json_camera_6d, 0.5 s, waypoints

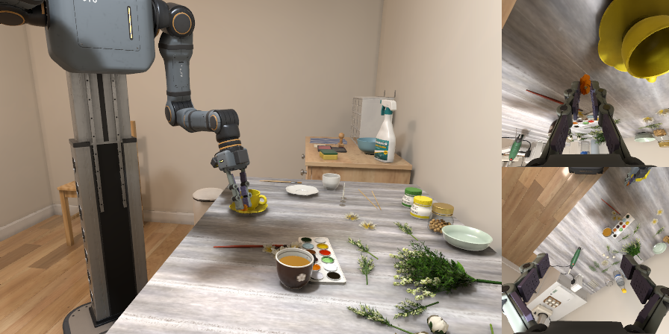R -106 -337 470, -1 97 24, 82 -13 56, 106. L -22 96 872, 22 97 -5, 74 -14 66, 16. Camera 1110, 0 -97 -24
{"right": {"position": [-0.106, -0.337, 0.470], "rotation": [-0.579, -0.198, 0.791, 0.815, -0.134, 0.564], "gripper": 0.106}, "left": {"position": [-0.022, 0.096, 0.872], "rotation": [-0.632, 0.180, 0.754, 0.742, -0.137, 0.656], "gripper": 0.016}}

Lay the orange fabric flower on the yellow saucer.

{"right": {"position": [-0.107, -0.338, 0.470], "rotation": [-0.579, -0.195, 0.792, 0.815, -0.135, 0.563], "gripper": 0.106}, "left": {"position": [-0.067, 0.078, 0.962], "rotation": [-0.860, 0.192, 0.474, 0.435, -0.209, 0.876], "gripper": 0.012}}
